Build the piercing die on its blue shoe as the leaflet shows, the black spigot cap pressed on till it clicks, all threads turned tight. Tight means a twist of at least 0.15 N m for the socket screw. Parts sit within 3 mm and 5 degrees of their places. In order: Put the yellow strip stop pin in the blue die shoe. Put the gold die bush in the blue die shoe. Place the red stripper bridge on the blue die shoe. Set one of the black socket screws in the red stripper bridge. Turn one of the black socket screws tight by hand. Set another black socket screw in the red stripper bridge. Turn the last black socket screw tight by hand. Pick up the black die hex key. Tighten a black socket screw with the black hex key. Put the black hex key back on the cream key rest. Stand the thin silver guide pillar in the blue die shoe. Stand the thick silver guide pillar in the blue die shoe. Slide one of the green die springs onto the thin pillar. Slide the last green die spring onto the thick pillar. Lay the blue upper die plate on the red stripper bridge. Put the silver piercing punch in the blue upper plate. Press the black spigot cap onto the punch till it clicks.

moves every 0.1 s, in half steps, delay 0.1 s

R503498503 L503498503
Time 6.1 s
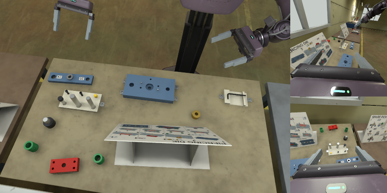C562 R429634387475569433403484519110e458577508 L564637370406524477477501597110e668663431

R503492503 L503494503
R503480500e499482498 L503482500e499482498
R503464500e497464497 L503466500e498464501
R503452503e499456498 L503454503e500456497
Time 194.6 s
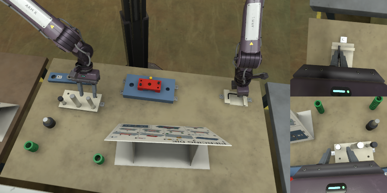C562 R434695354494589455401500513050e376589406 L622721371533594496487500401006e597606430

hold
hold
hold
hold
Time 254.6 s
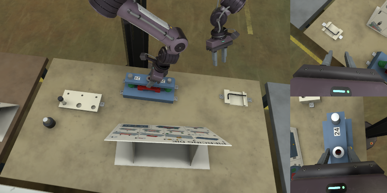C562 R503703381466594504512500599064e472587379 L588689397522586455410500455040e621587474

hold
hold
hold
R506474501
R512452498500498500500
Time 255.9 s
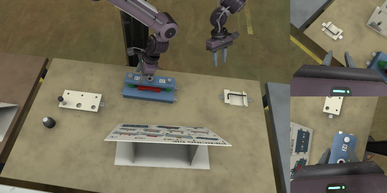C562 R488688376464593492478500598054e461570376 L588689397522586455410500455040e621588475

R398494485500478503500e400504481
R398494485500480503500e397508488
R396496484498480501500e395506498
R396496484498480501500e390508507
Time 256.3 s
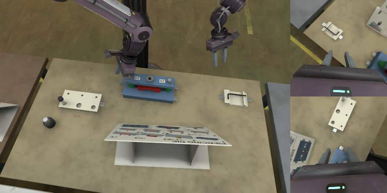C562 R465687372464592486461499592054e440569373 L588689397522586455410500455040e621587475

R398498485500480503500e385516517
R399500484498480501500e375520530
R398500485498480501500e367528546
R398502485497480503500e361540567
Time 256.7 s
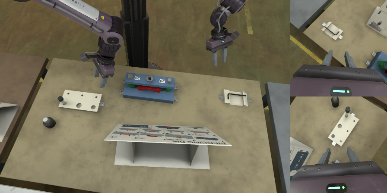C562 R443686368466592479447500585054e413572377 L588689397522586455410500455040e621587475

R398504485497480503500e363546589
R398504485498478501500e371542611
R399506484498474501500e384540630
R402508482497472503500e408536637
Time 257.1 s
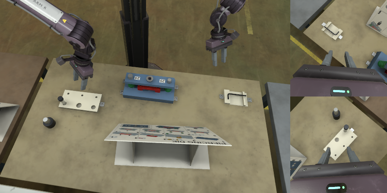C562 R421688365469591473434500575054e383581397 L588689397522586455410500455040e621588475

R409516484497468503500
R424522482497466503500
R448526483497466503500e480502560
R471528487497470503500e490494526
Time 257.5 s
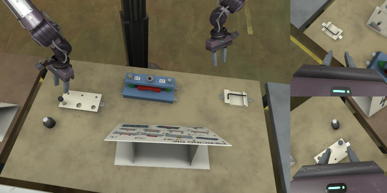C562 R401691361475590465419500558054e367587425 L588689397522586455410500455040e621588475

R489518493497480500500e498494510
hold
hold
hold
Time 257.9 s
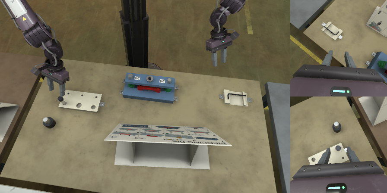C562 R397695359479590461411499546054e366586429 L588689397522586455410500455040e621588474

R503498503
hold
R504498502
R507500502
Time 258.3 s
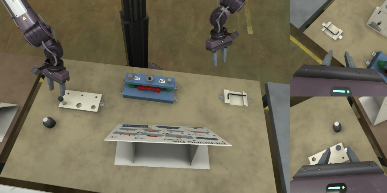C562 R397695359480590461411500546054e366586429 L588689397522586455410500455040e621588475

hold
R500498503
hold
R500498503
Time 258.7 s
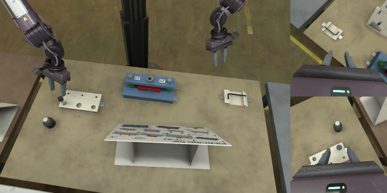C562 R398695359480590461411500546054e366586428 L588689397522586455410500455040e621588474

R500504500
R497518497498500501500
R493532495
R494538492
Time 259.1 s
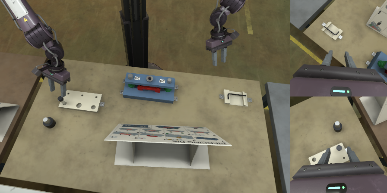C562 R397697358479589460411500546054e367586427 L588689397522586455410500455040e621588475

R494536492
R495532494
R496522495
R499510498
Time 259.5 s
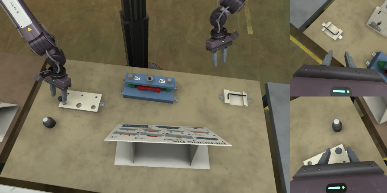C562 R396705356479589460411500546054e369587420 L588689397522586455410500455040e621588474

R500500503
hold
R500498503500500500460
R501498502500500500460
